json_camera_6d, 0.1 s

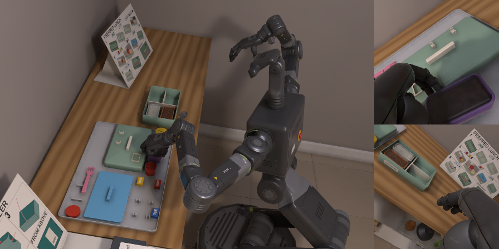R 265 -296 2088, -12 77 63, -99 -16 1, 96, tips 15 -12 123, 21 106 124, 4 106 125, -13 107 122, -28 104 102. L -131 116 1854, -9 67 73, 97 22 -8, 51, tips 15 -14 124, 23 -80 125, 6 -80 125, -10 -40 62, -21 -39 56. Base. Camera 1321, 12 -77 -62
{"right": {"position": [0.265, -0.296, 2.088], "rotation": [-0.110, 0.618, -0.779, -0.987, -0.163, 0.010], "gripper": 0.096, "thumb": [0.015, -0.012, 0.123], "index": [0.021, 0.106, 0.124], "middle": [0.004, 0.106, 0.125], "ring": [-0.013, 0.107, 0.122], "little": [-0.028, 0.104, 0.102]}, "left": {"position": [-0.131, 0.116, 1.854], "rotation": [0.211, -0.708, 0.674, 0.973, 0.216, -0.077], "gripper": 0.051, "thumb": [0.015, -0.014, 0.124], "index": [0.023, -0.080, 0.125], "middle": [0.006, -0.080, 0.125], "ring": [-0.010, -0.040, 0.062], "little": [-0.021, -0.039, 0.056]}, "base": [0.000, 0.000, 0.000]}

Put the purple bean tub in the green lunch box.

{"right": {"position": [0.265, -0.296, 2.088], "rotation": [-0.110, 0.619, -0.778, -0.987, -0.163, 0.010], "gripper": 0.096, "thumb": [0.015, -0.012, 0.123], "index": [0.021, 0.106, 0.124], "middle": [0.004, 0.106, 0.125], "ring": [-0.013, 0.107, 0.122], "little": [-0.028, 0.104, 0.102]}, "left": {"position": [-0.126, 0.076, 1.833], "rotation": [0.211, -0.708, 0.674, 0.973, 0.217, -0.077], "gripper": 0.036, "thumb": [0.017, -0.040, 0.119], "index": [0.023, -0.066, 0.123], "middle": [0.006, -0.066, 0.122], "ring": [-0.010, -0.040, 0.060], "little": [-0.021, -0.040, 0.055]}, "base": [0.000, 0.000, 0.000]}
